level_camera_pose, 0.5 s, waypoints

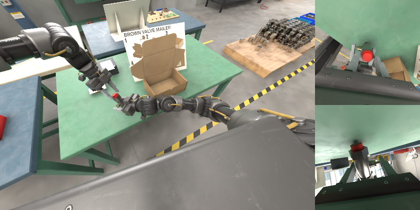R -212 501 339, -84 42 34, -37 1 -93, 65. L -233 442 363, 41 90 -16, 37 0 93, 43. Base. Camera 558, 0 83 55, 100 0 0
R447625335416542534463501407065 L442611341541590484537500593043 B500500500

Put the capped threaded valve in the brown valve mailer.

R447626335416542534463501407055 L440607341541590484537500593050
